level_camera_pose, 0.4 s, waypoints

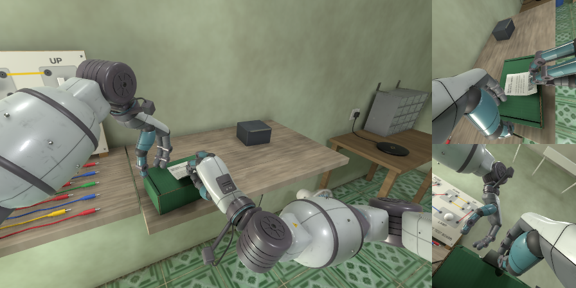R -52 328 469, -46 42 78, -22 -91 36, 0, tips 21 45 152, 30 64 153, 6 65 153. L -167 324 490, -8 98 -16, -37 -18 -91, 51, tips 21 -23 153, 30 -94 155, 5 -94 155. Base. Camera 1250, 1 46 89, 100 -2 0
R487582367454542578478409536000t500500500i500500500m500500500 L458581372492598484463482409051t500500500i500500500m500500500 B500500500

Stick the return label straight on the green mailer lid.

Rt502512496i500492497m500495498 L457586371492598483463482409051
